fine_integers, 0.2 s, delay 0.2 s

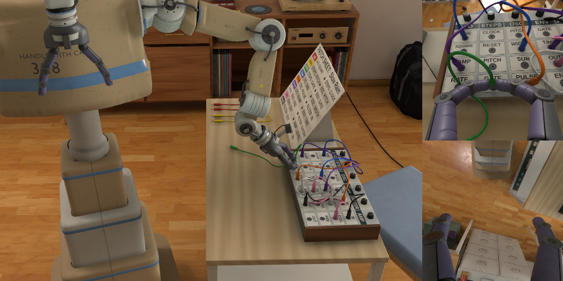R 284 10 1239, 0 0 -100, 0 100 0, 126, tips 0 -74 146, 0 74 147. L 195 635 806, 17 69 -70, 97 -25 -1, 5, tips 0 11 130, 0 -11 131. Base. Camera 1285 45 1732, -79 22 -57, 28 96 -2
28396,1028,123933,3,-31398,29,12610,0,-7439,14612,0,7364,14674,19520,63528,80644,-19969,-15384,-8267,495,0,1090,12980,0,-1065,13069,0,0,0

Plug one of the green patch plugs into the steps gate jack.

28403,1057,123924,3,-31391,29,12610,0,-7437,14613,0,7361,14675,19525,63557,79792,-20005,-15384,-8232,0,0,-800,11492,0,1839,10772,-15,9,2
